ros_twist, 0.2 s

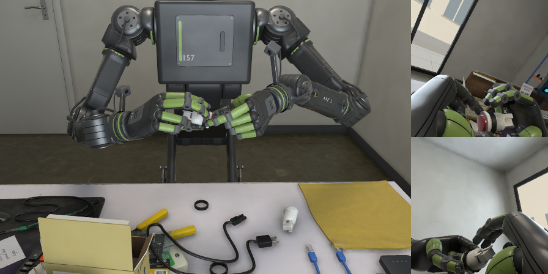R 497 -20 241, 0 98 -22, 58 18 80, 42, tips 15 18 124, 24 75 125, 6 75 125, -10 40 65, -22 40 58. L 497 3 238, 7 -95 -30, -98 -2 -17, 15, tips 15 -25 124, 15 -66 125, 7 -45 63, -10 -43 56, -22 -42 51. Camera 1144 -31 499, -91 3 -42, 3 100 1

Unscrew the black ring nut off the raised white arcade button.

right_twist: {linear: {x: -0.002, y: 0.001, z: 0.001}, angular: {x: 0.00, y: 0.00, z: 0.00}}
right_gripper: {position: 0.036}
right_thumb: {thumb_x: 0.000, thumb_y: 0.024, thumb_z: 0.000}
right_index: {index_x: 0.000, index_y: -0.021, index_z: 0.000}
right_middle: {middle_x: 0.000, middle_y: -0.020, middle_z: 0.000}
right_ring: {ring_x: 0.001, ring_y: 0.005, ring_z: 0.007}
right_little: {little_x: 0.004, little_y: -0.005, little_z: 0.009}
left_twist: {linear: {x: 0.000, y: 0.000, z: 0.000}, angular: {x: 0.00, y: 0.00, z: 0.00}}
left_gripper: {position: 0.000}
left_thumb: {thumb_x: 0.000, thumb_y: 0.000, thumb_z: 0.000}
left_index: {index_x: 0.000, index_y: 0.000, index_z: 0.000}
left_middle: {middle_x: 0.000, middle_y: 0.000, middle_z: 0.000}
left_ring: {ring_x: 0.000, ring_y: 0.000, ring_z: 0.000}
left_little: {little_x: 0.000, little_y: 0.000, little_z: 0.000}
